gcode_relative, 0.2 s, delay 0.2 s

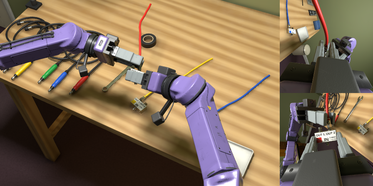R 574 47 1053, 4 91 -41, 61 -35 -71, 54. L 617 84 1059, 29 -94 -15, -28 -24 93, 17. Camera 92 -438 1865, 43 44 -79, 63 -77 -8

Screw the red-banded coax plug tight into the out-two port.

T1 G91 G1 X0.0 Y0.1 Z0.0 A0.0 B0.0 C0.0 S44.2
T2 G91 G1 X0.3 Y-2.2 Z1.9 A17.5 B10.5 C9.9 S16.6
